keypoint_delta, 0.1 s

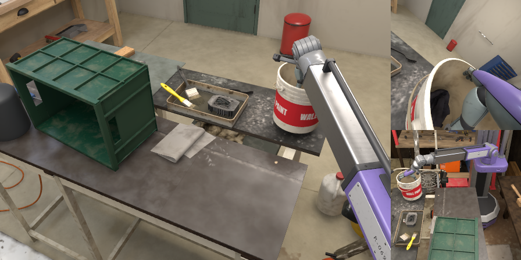R 338 693 993, 0 100 -1, 44 1 90, 93, tips 13 -24 115, 21 131 98, 3 133 103, -12 133 99, -32 124 76. Camera 856, -3 66 75, 100 4 0

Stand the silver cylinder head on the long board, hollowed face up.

R500523501500502501500500501t510465462i508511488m498513490r493512487l500500500
